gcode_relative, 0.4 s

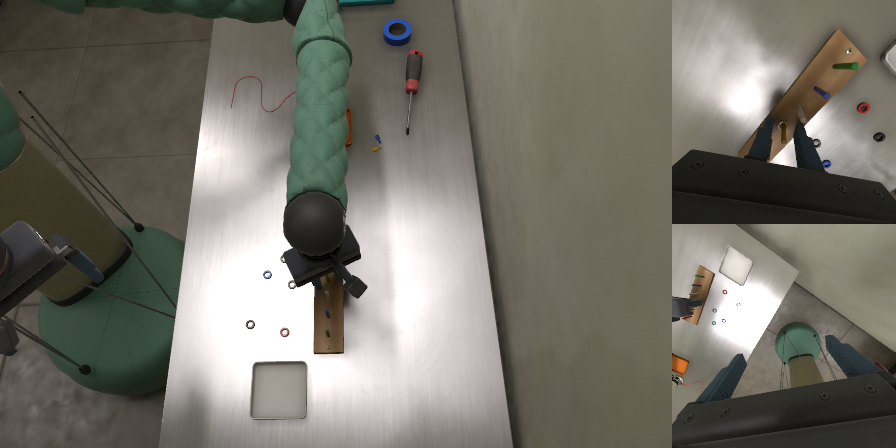R 541 44 323, 0 0 -100, 0 -100 0, 110. L 653 351 30, 0 0 -100, -34 -94 0, 29. Camera 941 170 905, -36 27 -89, 71 70 -7

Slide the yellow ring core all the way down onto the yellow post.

T2 G91 G1 X-3.3 Y-1.1 Z61.3
